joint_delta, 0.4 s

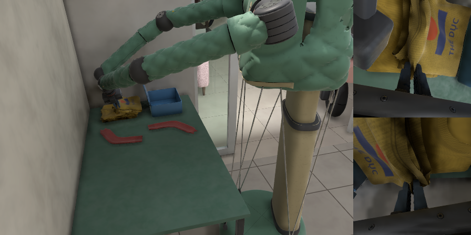R joints 79 24 -121 50 90 -78 -77, 937 -381 101, -21 -37 -90, 92 23 -31, 7. L joints 71 -3 -104 46 106 -52 -33, 893 -243 102, -6 -40 -92, -95 -25 17, 8. Torso joints 911. Base. Camera 303 1301 923, 12 -86 -50, -99 -10 -7

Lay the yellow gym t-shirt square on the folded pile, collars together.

R489507508508468579525498 L485488498464479526486497 B500500500
